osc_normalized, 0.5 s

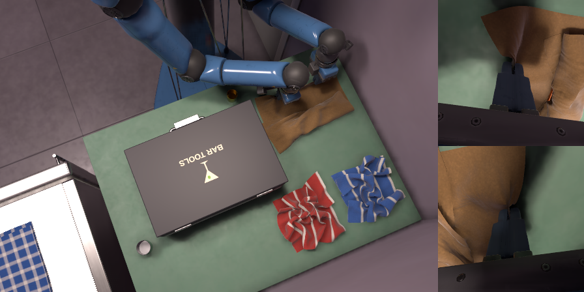R 309 163 35, -11 0 -99, -99 -2 11, 2. L 304 303 35, 13 0 -99, 99 2 13, 2. Base. Camera 674 -210 1339, -21 8 -97, 37 93 0

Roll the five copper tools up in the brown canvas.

[0.140, 0.009, 0.137, -0.007, -0.177, 0.000, 1.00, 0.145, 0.005, 0.138, 0.007, -0.131, 0.002, 1.00, 0.000, 0.000, 0.000]
